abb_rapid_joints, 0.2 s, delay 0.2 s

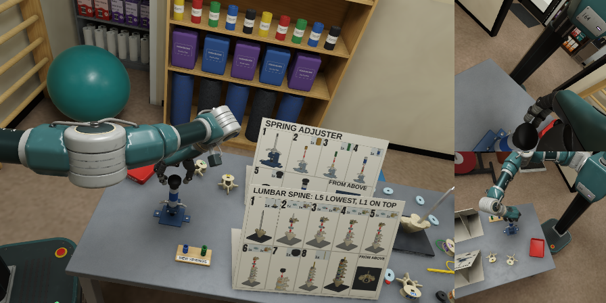R joints 99 24 -115 59 -47 103 44, 551 -135 177, 0 0 -100, -98 21 0, 42, tips 15 18 124, 23 75 126, 6 75 126, -10 40 66, -21 39 59. Torso joints 666. Base. Camera 426 -710 846, 31 67 -67, 95 -27 16
MoveAbsJ [98.5,23.9,-114.7,59.3,-47.0,103.3,43.6], vmax, fine, tool0;
g_MoveTo 42.2;
Set_thumb [15.2,18.1,124.5];
Set_index [23.3,75.4,125.7];
Set_middle [5.8,75.3,125.6];
Set_ring [-9.8,40.3,66.1];
Set_little [-21.0,39.2,59.2];
Set_torso [665.8];
Set_base [0.0,0.0,0.0];

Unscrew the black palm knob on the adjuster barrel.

MoveAbsJ [100.5,39.1,-114.0,74.1,-39.2,76.2,84.5], vmax, fine, tool0;
g_MoveTo 42.3;
Set_thumb [15.1,18.3,124.5];
Set_index [23.3,75.3,125.7];
Set_middle [6.5,76.0,125.7];
Set_ring [-9.8,40.4,66.3];
Set_little [-21.4,38.6,58.5];
Set_base [0.0,0.1,0.0];
